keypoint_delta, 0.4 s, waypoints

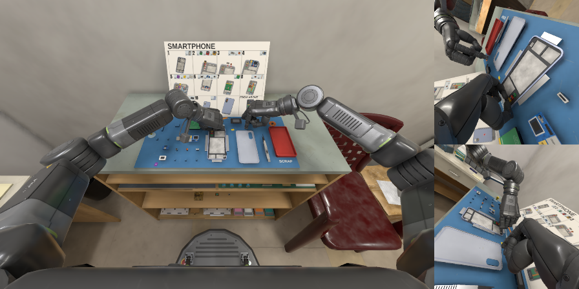R 118 428 416, -33 94 9, -91 -34 24, 0, tips 21 45 80, 17 48 125, 6 44 75, -10 40 66, -23 39 60. L -20 479 446, -5 91 42, -100 -5 0, 0, tips 18 -36 106, 18 -57 108, 7 -44 74, -10 -40 66, -21 -39 59. Base. Head 0 50. Camera 494, 0 79 61, 100 0 0

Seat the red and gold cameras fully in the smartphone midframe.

R500500500t500500500i500500501m500499501r500500500l500500500 L500500500t500499499i500503499m500500498r500500498l500500498 B500500500 E499499
